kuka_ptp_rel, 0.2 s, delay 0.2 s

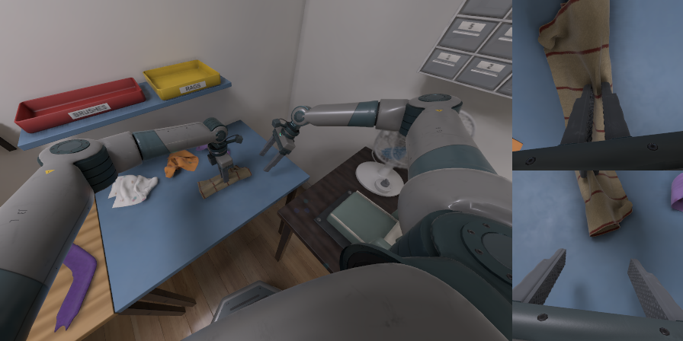R joints 83 59 -102 98 108 -49 -50, 617 -279 79, 12 51 -85, 98 -22 1, 90. L joints 82 2 -101 74 85 -78 -5, 622 -86 40, -1 1 -100, -98 -20 0, 13. Torso joints 708. Base. Head -23 49. Camera 128 -33 650, 60 -25 -76, -38 -92 0

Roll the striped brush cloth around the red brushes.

L: PTP_REL {A1 0.03, A2 0.21, A3 -0.06, A4 0.53, A5 -0.41, A6 0.31, A7 0.38}
L: GRIP(9.7)
